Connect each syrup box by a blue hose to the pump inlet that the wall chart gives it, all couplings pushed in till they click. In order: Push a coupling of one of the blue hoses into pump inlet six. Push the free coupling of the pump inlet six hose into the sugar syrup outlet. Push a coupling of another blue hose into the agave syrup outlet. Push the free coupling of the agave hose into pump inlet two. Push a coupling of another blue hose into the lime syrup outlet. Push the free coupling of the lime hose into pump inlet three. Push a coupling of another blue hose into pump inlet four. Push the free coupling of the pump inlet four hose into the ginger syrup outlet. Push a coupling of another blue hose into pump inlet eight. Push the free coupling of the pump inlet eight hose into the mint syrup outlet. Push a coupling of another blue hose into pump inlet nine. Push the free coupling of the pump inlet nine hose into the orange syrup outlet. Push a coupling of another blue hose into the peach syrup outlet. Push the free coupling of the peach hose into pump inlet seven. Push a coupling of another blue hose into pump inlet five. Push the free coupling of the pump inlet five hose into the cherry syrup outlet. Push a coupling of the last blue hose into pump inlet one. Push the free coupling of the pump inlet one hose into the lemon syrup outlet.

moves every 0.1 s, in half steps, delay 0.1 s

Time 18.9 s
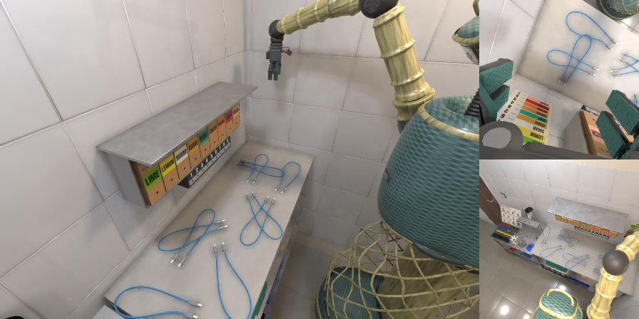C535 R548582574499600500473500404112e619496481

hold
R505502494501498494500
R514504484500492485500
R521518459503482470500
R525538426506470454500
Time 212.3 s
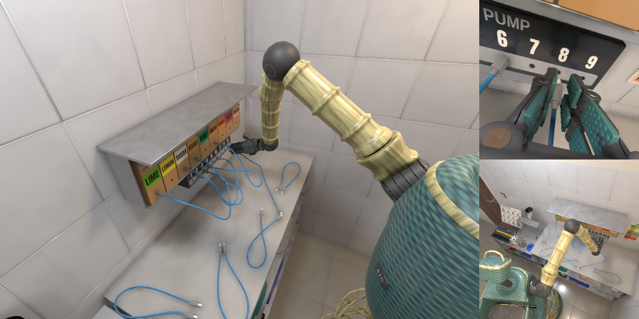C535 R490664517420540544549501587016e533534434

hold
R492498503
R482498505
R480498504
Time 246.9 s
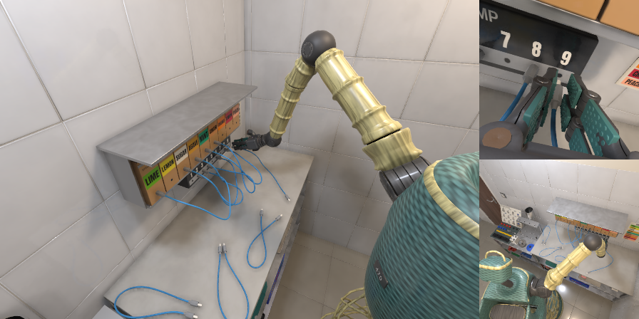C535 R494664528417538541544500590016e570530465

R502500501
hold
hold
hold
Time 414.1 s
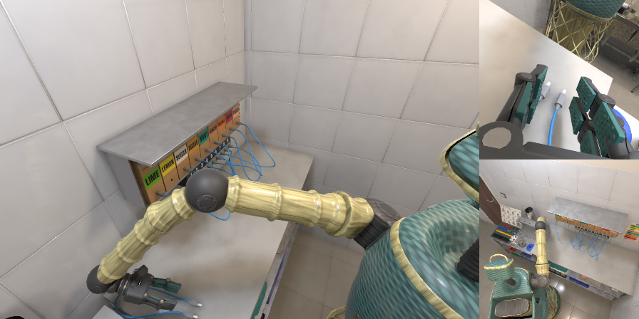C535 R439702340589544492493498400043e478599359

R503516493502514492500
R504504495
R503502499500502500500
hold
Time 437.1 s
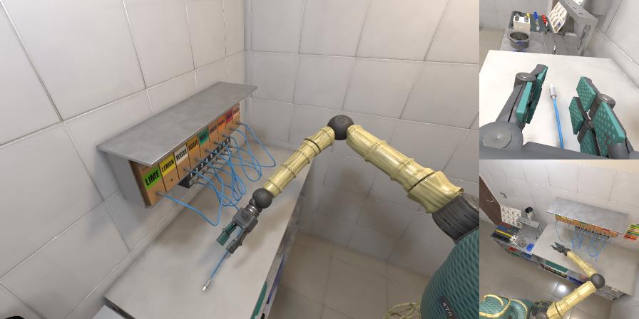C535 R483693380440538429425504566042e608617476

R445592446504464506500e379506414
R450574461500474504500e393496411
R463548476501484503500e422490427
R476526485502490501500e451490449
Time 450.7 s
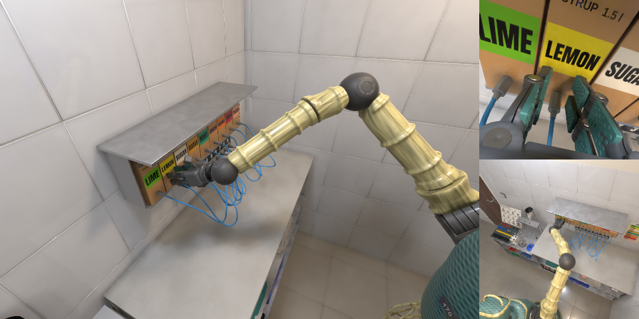C535 R440626413417538541544500590030e592555422

hold
hold
R502508501501500503500
R502516501
R504520502501500503500
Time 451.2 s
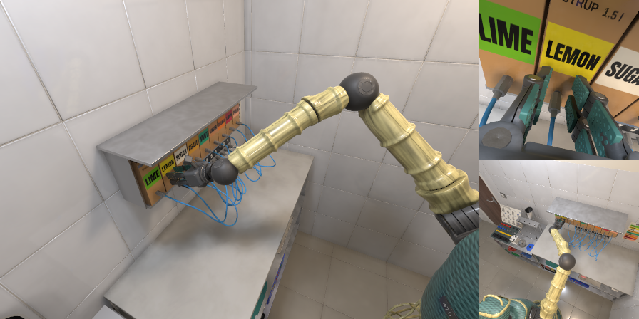C535 R440627413416537541544500590030e592556423

R504518502502500505500
R502510501
hold
hold
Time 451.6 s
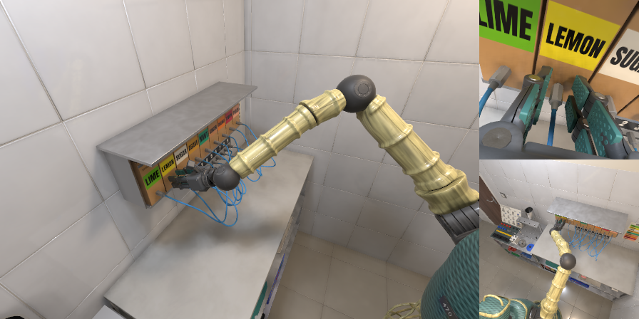C535 R440630414416534541544500590030e591557424

hold
R501498498500500500470
hold
hold
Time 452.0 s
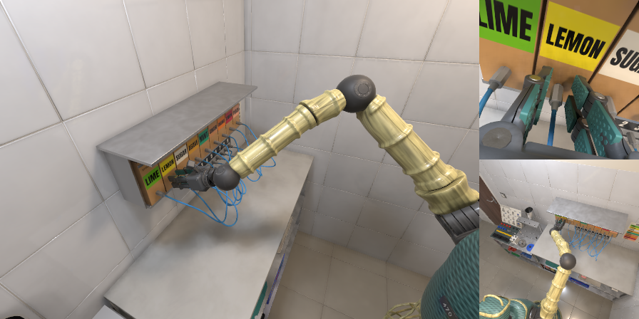C535 R441630414416534541544500590017e591557424

hold
hold
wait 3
R492500503
R483498508
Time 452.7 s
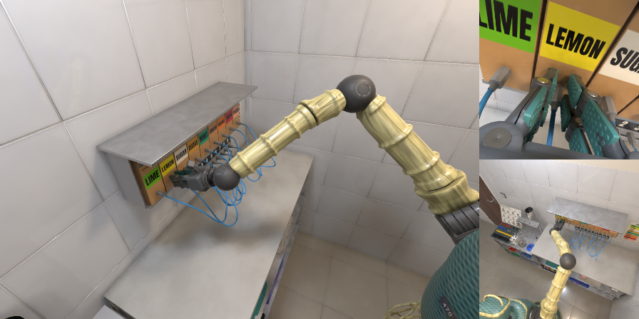C535 R441630414416534541544500590016e591557424

R475500511
R469500514
R467500518e487518505
R466502517e487520509
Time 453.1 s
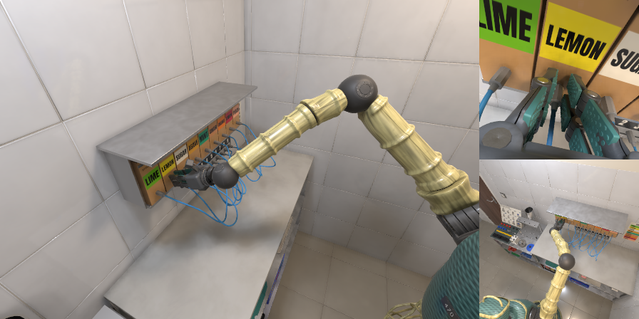C535 R440630414417537541544500590016e590557422

hold
R474502512
R485502509
R494502504
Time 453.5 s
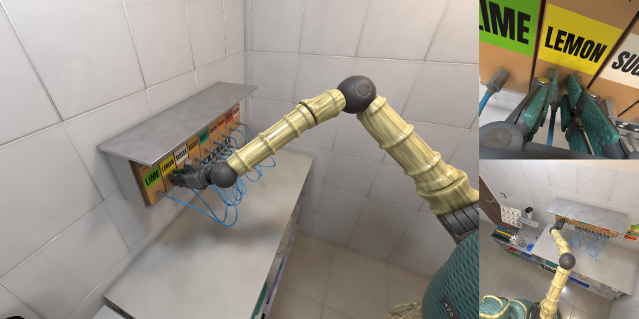C535 R439630414417537541544500590016e590558423

R500502500
R503502497
hold
hold
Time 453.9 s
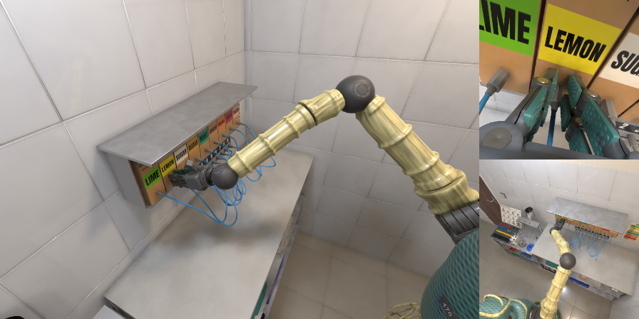C535 R439630414416534541544500590016e591557424

R501498498
hold
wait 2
R503498499500500500516
hold
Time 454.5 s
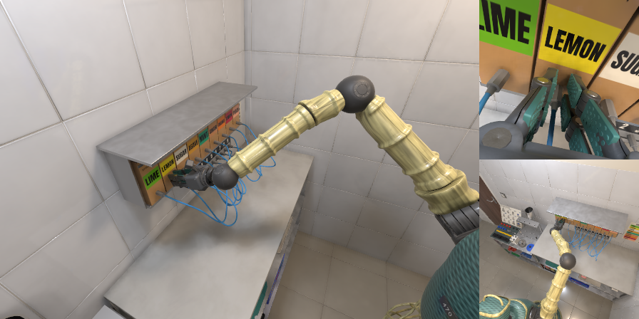C535 R439630414416534541544500590016e591557424

hold
hold
hold
R510496493
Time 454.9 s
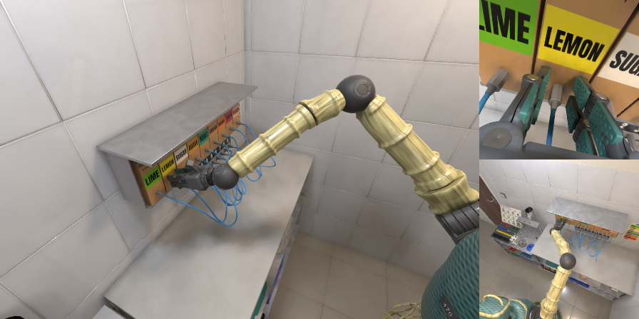C535 R440630414416534541544500590033e591557424

R524492487
R542484480
R554480474e534472507
R559482472e538472509
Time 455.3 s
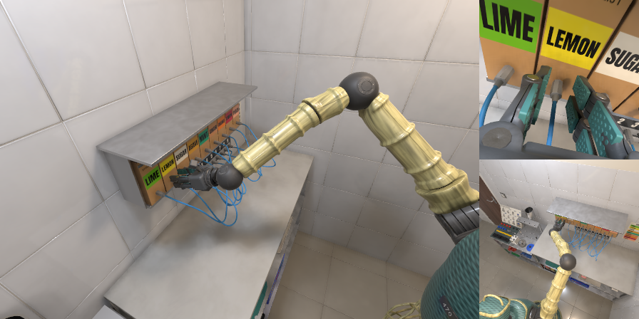C535 R446628411415534541544500590032e596553425

R559490472e534474507
R563492469e535472505
R571490465e540470503
R580488460501500498500e545468503
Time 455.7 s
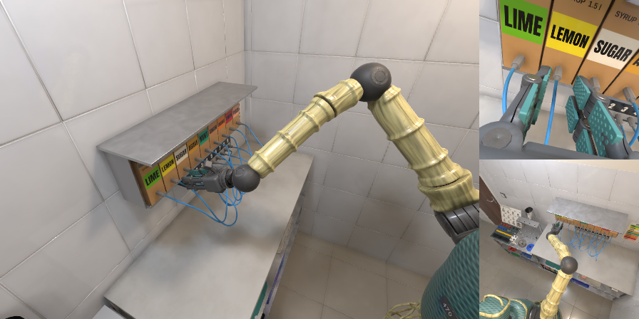C535 R459625405415534541544501590032e604547426

R585486458e546468501
R588488457e547466499
R588490457e547468498
R588488457e546468495
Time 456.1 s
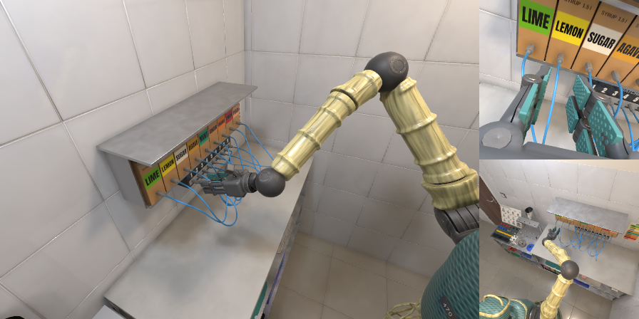C535 R478623395415534541543500590032e615540426

R588488457e547470493
R585490460e544472491
R579490462e540474490
R569490466e535476490
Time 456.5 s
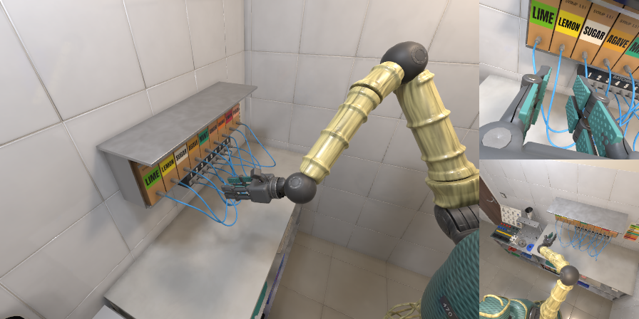C535 R497620387415534541543500590032e625533425

R560492470e531482490
R538496480
hold
hold
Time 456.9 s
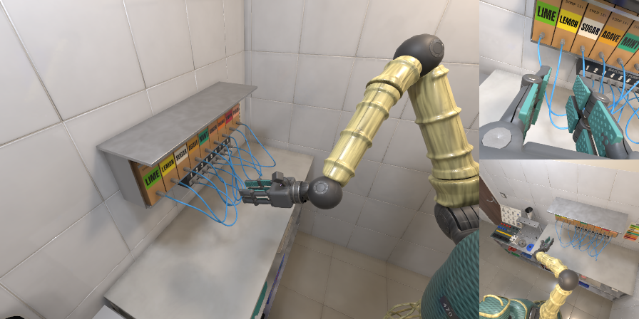C535 R508619381415534541544500590032e629531424

hold
hold
R503498499
hold
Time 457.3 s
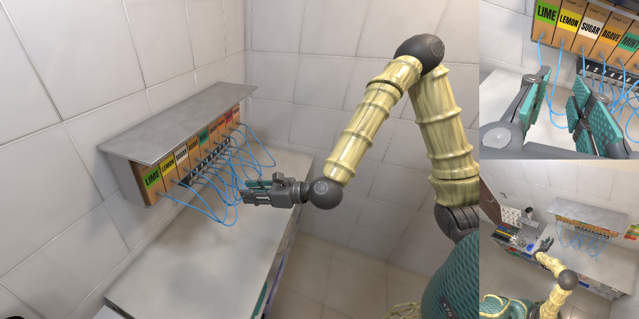C535 R507619381416535541544500590032e629531424

hold
hold
hold
hold
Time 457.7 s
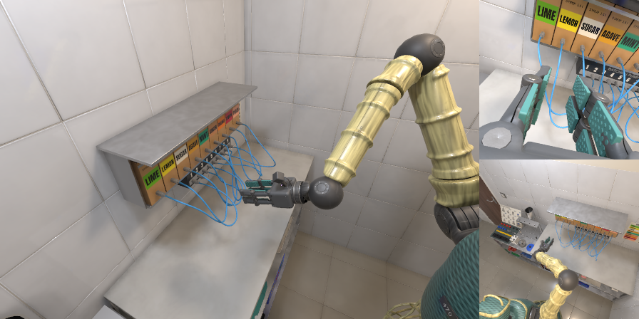C535 R507619381416535541544500590032e629531424

hold
hold
hold
hold
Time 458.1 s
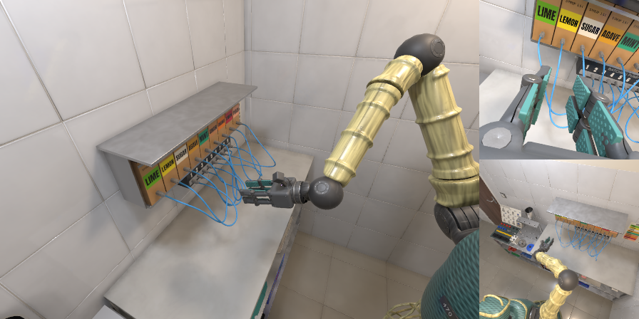C535 R507619381416535541544500590032e629531424

done
